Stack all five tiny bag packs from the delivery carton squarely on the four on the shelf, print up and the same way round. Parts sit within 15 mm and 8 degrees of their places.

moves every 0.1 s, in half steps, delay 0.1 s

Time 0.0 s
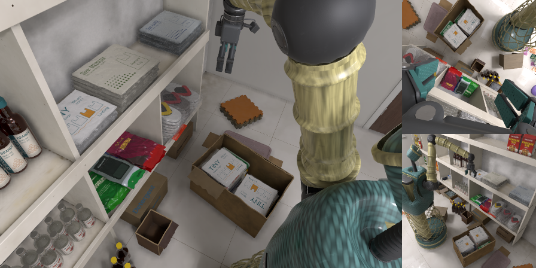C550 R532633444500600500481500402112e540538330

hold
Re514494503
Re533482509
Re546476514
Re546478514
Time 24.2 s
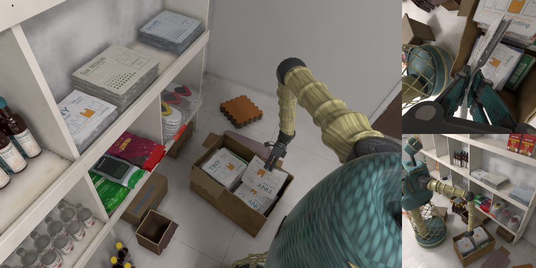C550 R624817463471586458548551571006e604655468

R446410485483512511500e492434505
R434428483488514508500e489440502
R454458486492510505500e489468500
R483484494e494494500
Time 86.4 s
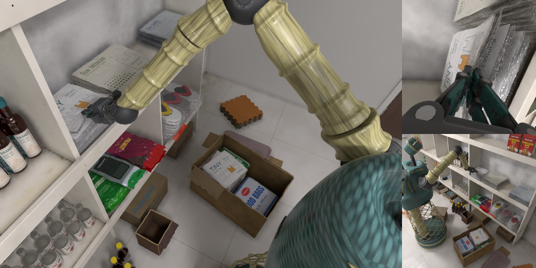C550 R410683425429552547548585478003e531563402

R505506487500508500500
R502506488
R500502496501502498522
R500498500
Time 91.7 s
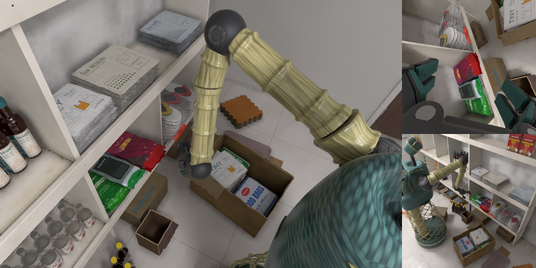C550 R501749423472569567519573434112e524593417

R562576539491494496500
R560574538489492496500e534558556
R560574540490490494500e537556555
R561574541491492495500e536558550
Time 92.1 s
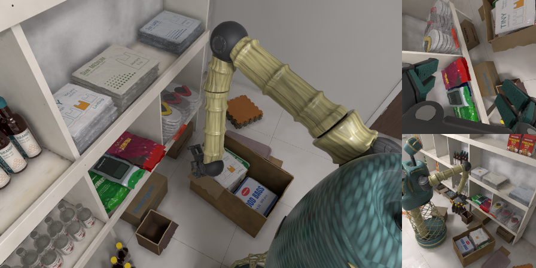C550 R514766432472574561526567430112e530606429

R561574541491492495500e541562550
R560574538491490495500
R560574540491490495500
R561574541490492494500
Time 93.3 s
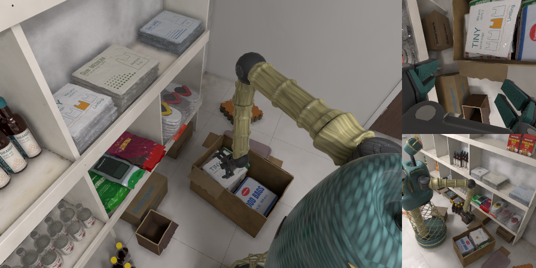C550 R554816460473588539548548427112e558646454

R560574538491492495500e554562516
R562572539491490495500e556558515
R561572541492490493500e561560513
R561574541492492493500
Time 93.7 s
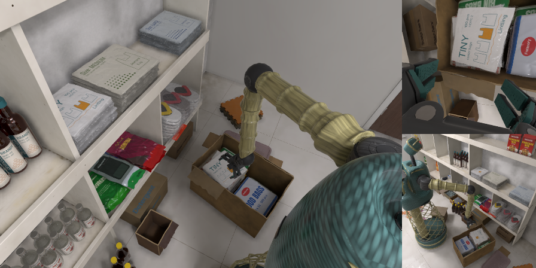C550 R567833469475591532556541428112e570659458

R561572541492492493500
R558568538494492493500
R546556531495492496500
R536542523495494496500
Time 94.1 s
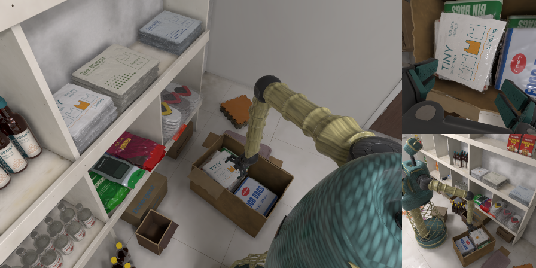C550 R580849477478594526562534429112e583673459

R526528516
R519520512499498497500
R509510505
hold
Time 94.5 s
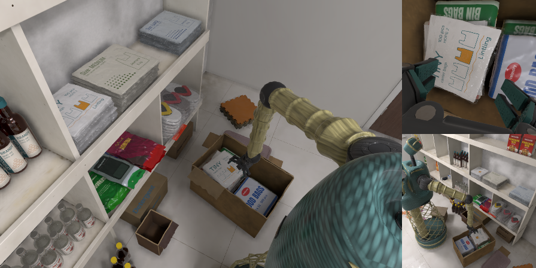C550 R585855481479595523565531430112e591680459

R500498500
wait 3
R499498497
hold
hold
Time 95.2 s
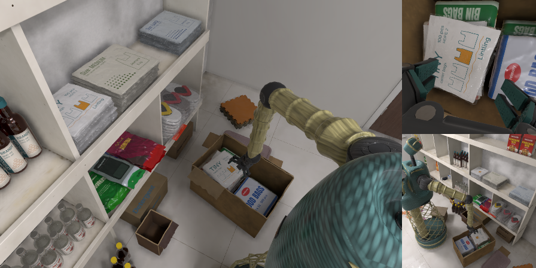C550 R585855481479595523565531430112e591681459

hold
R500528500e517530494
R500560500e525562480
R503580497e521584467
R501586498499498502500e525590458
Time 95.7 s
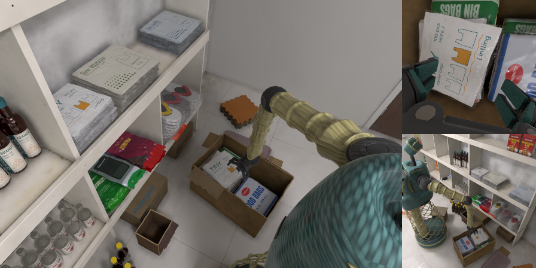C550 R585862481480595523565531430112e594687457

R501580498e527588457
R501566496e527574459
R508546490e520552471
R517528483e511530483
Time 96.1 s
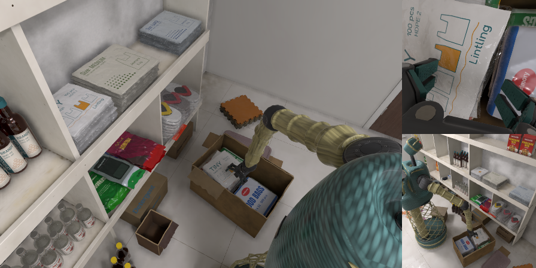C550 R585879481479595522565530430112e599706448

R522512476e501512492
R530506467e497502497
R531504465e496500499
R529504468e498500499
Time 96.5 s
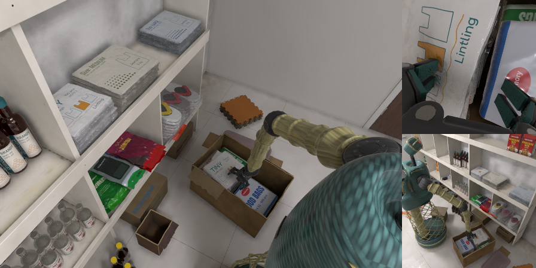C550 R590883476478595523565532431112e601709445

R517502479
hold
R501500498499500497500
hold
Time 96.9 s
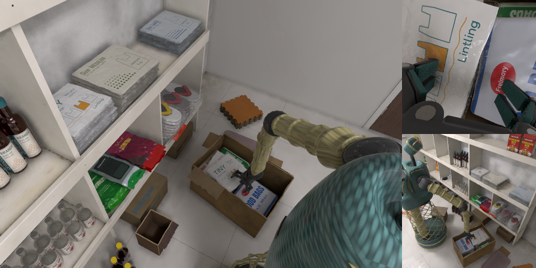C550 R594883472478595523565532431112e600709445

hold
hold
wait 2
R499488497
R497478501
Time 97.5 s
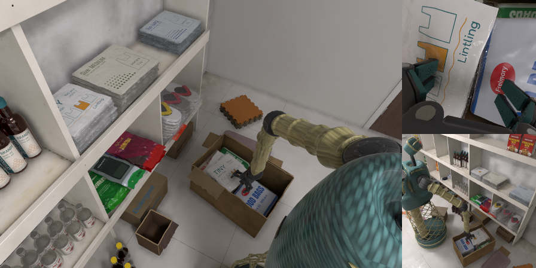C550 R594883472478595523565531431112e600709445

R485484516503500503500
R471496530508500507500e503506497
R471506530513500511500
R475508525518500515500
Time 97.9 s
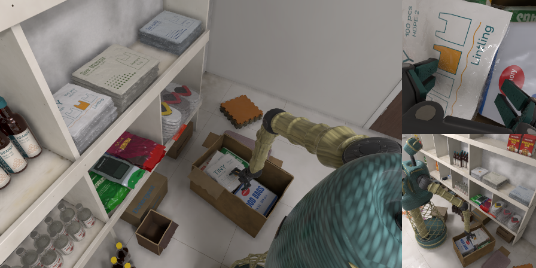C550 R590880476475593527564536432112e599707447

R482510519519500518500
R482512519519500518500
R483514517518500515500
R480508518516500515500
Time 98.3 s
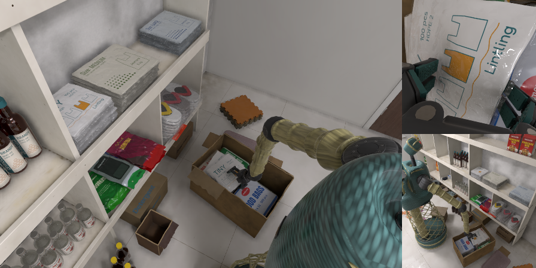C550 R586883480464585538558552438112e601714442

R489480511516500515500
R499452504518500515500e517476524
R499438504519500518500
R496440505521500519500
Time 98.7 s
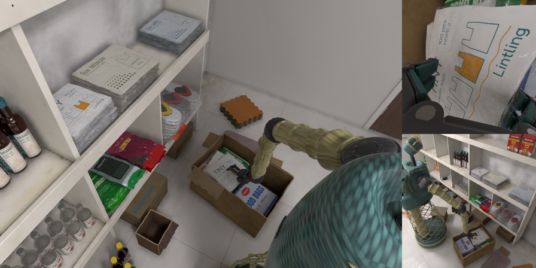C550 R584877482455576548552566445112e602715441

R493448508521500519500
R491462507517498517500
R494478504
R499492502503500503500
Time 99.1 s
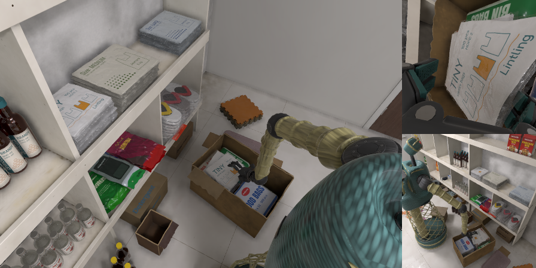C550 R582868484447563557543578454112e605711444

hold
R500500500502500501460
R500498500502500501460
R501498498500500500460
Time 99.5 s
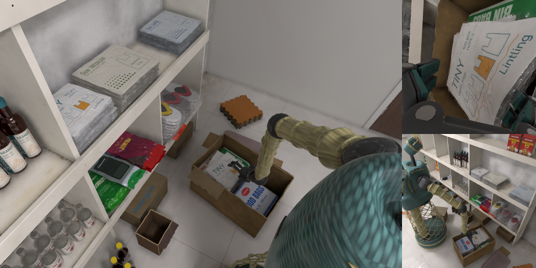C550 R582867484446562558542579455101e605712444

R500500500500500500460
R500500500500500500460
R501498498500500500460
R501498498500500500468
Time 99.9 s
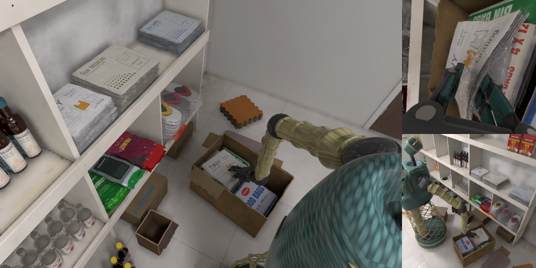C550 R582867484446562558542579455018e605712444

hold
hold
hold
R497494501
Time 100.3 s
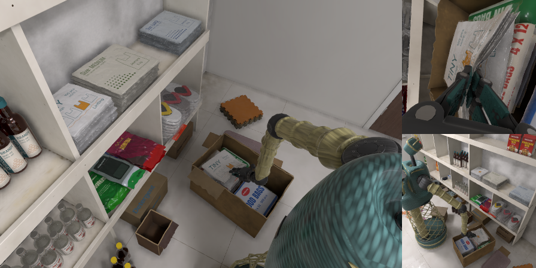C550 R582867484446562558542579455003e605712444

R497474503
R493450506e507448537
R493424506496500499500e513420554
R497406503494498498500e513398561
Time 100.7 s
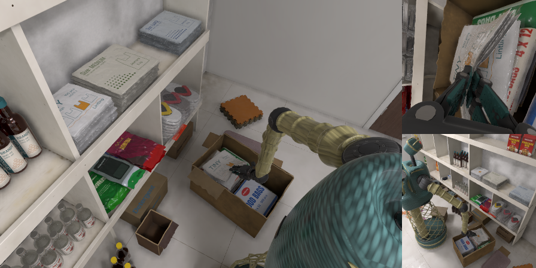C550 R581860485447562558542578455003e606706448

R500394500495498496500e522388560
R501392498495500496500e530386555
R498390499495500496500e535386548
R498390499495498496500e542388540
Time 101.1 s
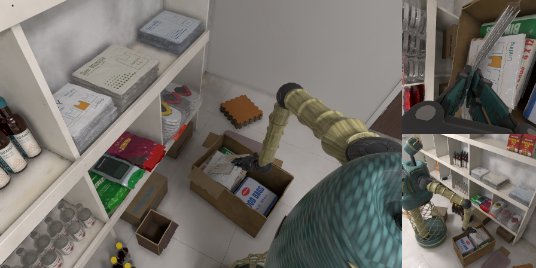C550 R582838485449566555545575451003e610682461

R500390500497498497500
R498392499496500499500
R487396495496500499500e542400518
R476400489497498497500e553406512
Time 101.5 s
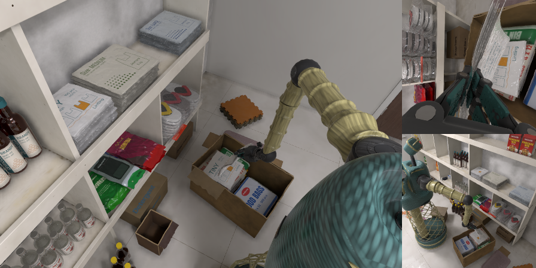C550 R581814484451570552548572449003e619658469

R459408480500496500500e545422507
R442418471501494503500e516436504
R453448478e495462502
R480478490e496488500
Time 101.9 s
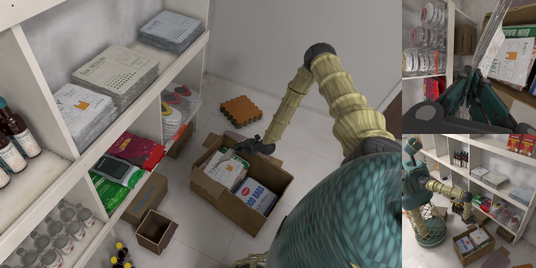C550 R572796480450570550550571450003e627640470

Re504502500
hold
hold
hold
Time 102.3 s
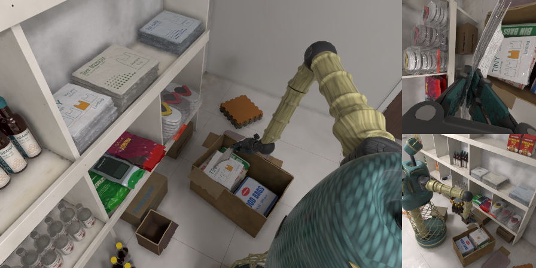C550 R571795479449570550549571450003e626639470

hold
R464472482502496501500
R430450464504492501500e463468503
R413440458504492501500e455464500
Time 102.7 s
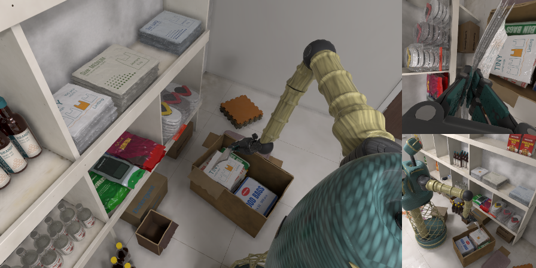C550 R566791477448570549550572452003e625637471

R416440457503494503500e460464499
R417438455503494503500e454466497
R416440457503492503500e448466495
R415442459502492505500e445462494
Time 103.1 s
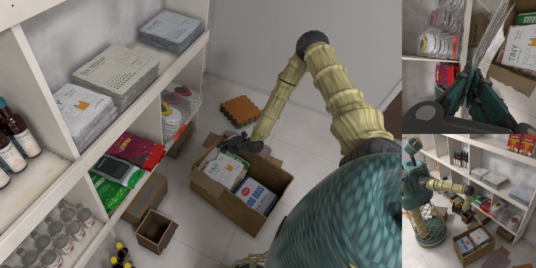C550 R548778467445568548552573456003e615629470

R415442459502492505500e447462492
R418440458503492503500e446462490
R418438458503492503500e447460488
R420440458503492503500e447460486
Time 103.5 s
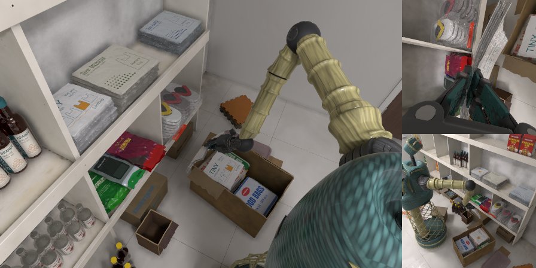C550 R529766458440566546552575460003e602620469

R421438459503492503500e453460484
R421434459502494505500e455458483
R424430458502494505500e456452481
R425426460505492504500e457452477
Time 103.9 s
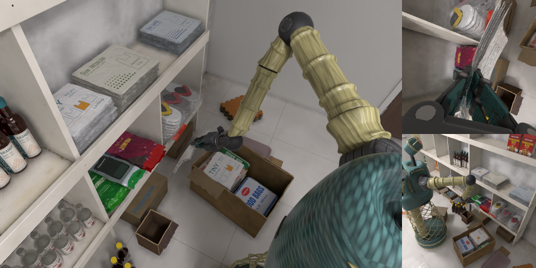C550 R512752449436564543552577464003e591611465

R428426459505494504500e458452475
R431424463502494505500e461446472
R433422463502494505500e468444473
R437420463504494506500e472444472
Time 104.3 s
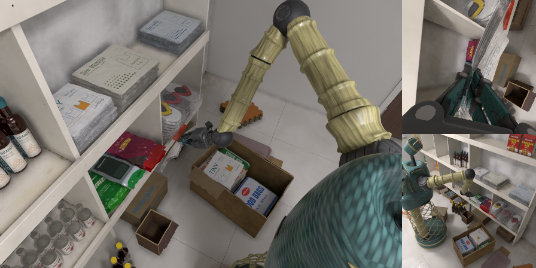C550 R496736441432561542552579468003e582599460

R439416464504494506500e477442472
R441414464502494505500e482438469
R443412465502496505500e483438466
R446410466503496508500e486438465
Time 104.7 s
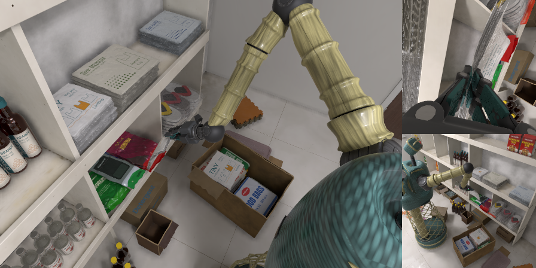C550 R483718433429557540550582472003e576586453

R450408468503496508500e491436462
R452404469503496508500e497434463
R456402470504496506500e502434460
R460402472504498506500e509434461
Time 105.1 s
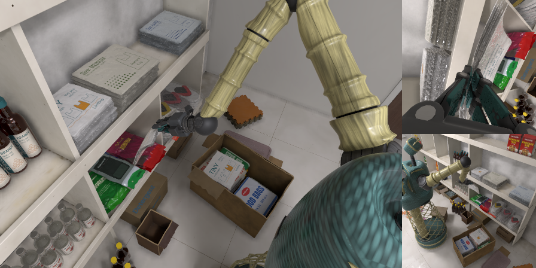C550 R472698426425553539547585475003e574572445

R462402470503498508500e511436459
R466398472503498508500e517434457
R467398474503498508500e519436456
R467398474503498508500e520438454
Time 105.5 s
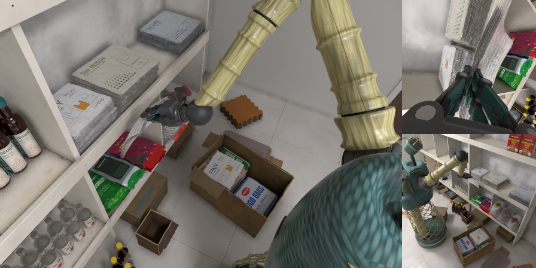C550 R464676420422548539543587478003e577557435

R464398476504498506500e520442454
R459400478504498506500e516444453
R453402482503498508500e512450453
R444406489505498508500e504460456
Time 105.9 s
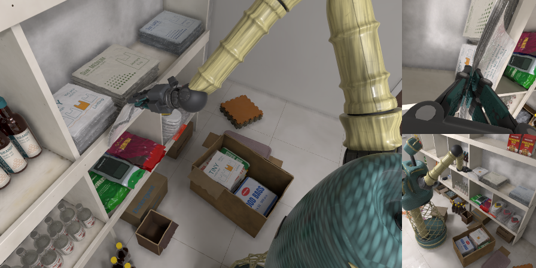C550 R456654415419544539540590481003e580544425

R434414494503498508500e495468457
R423424505503498508500e482478463
R414434512504498506500e469488469
R409450520502498505500e457502477
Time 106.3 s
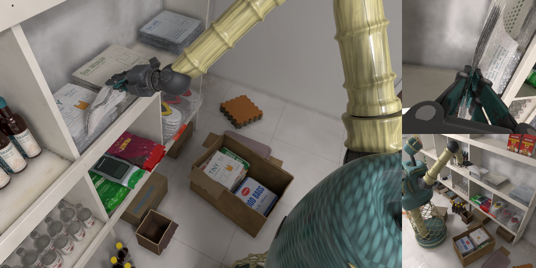C550 R441636415417539539536592484003e579536415

R404466527502498505500e448514484
R401480535502500505500e439526491
R401490539e435534496
R402500542e432540499
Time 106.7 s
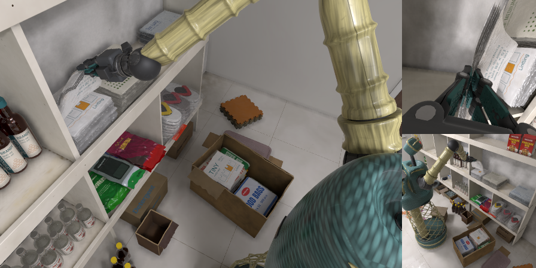C550 R419630422416537539533593484003e568538410

R402506544503500503500e430546499
R402508544e428550498
R403508546500500504500
R405508547
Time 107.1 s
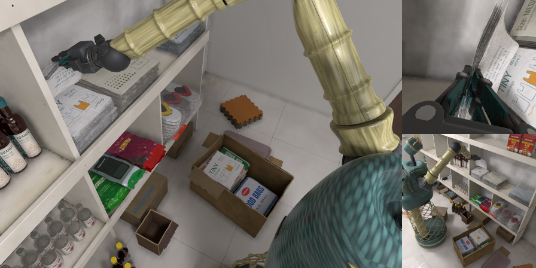C550 R397630431415536539533593485003e552547408

R411508543e429556483
R427506534503500503500e443548487
R448504525e459538490
R476502512e480522501
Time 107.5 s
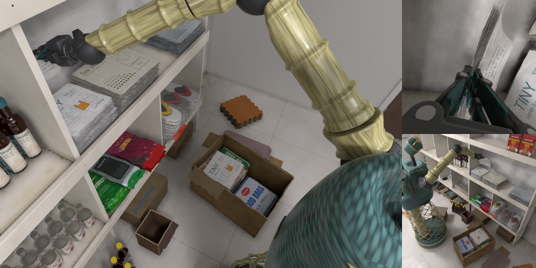C550 R379632439414534539531594486003e537557403

Re496508505
R504498501
hold
hold
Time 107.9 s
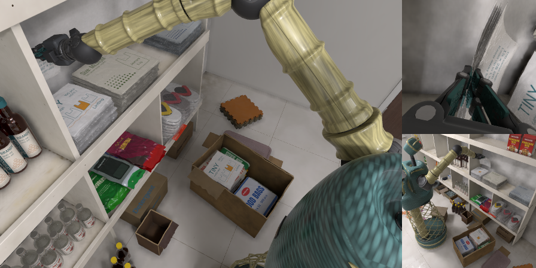C550 R378632440414534539531594486003e534560403

hold
R502498501500500500500
R501498503
hold
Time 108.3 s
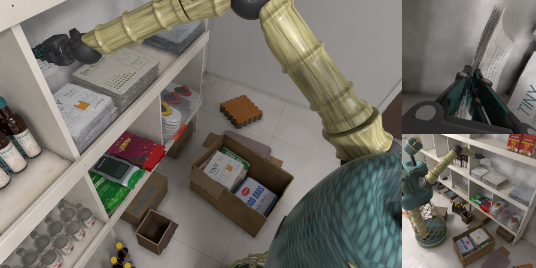C550 R378632441414534539531594486003e534560403

hold
R501500498
hold
hold
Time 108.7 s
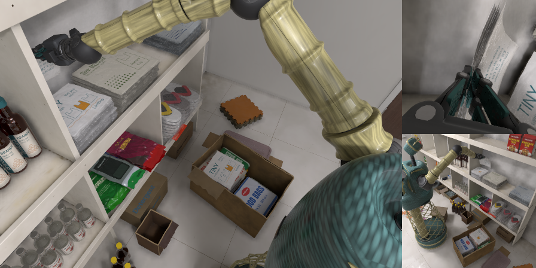C550 R377632441415534539531594486003e534560403

hold
hold
R501510496503508499500e488502487
R502526494504514500500e475504469
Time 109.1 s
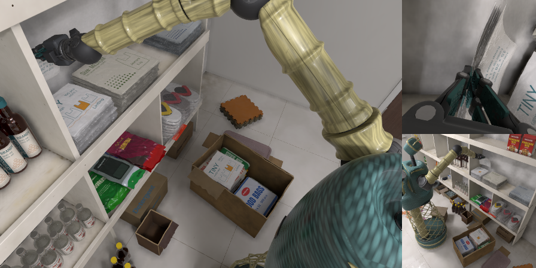C550 R378633441415534540531594486003e534560403

R505538491504514500500e477510476
R511542489504508500500e487512495
R521546489501504498500e498510510
R533548487499502497500e507506520
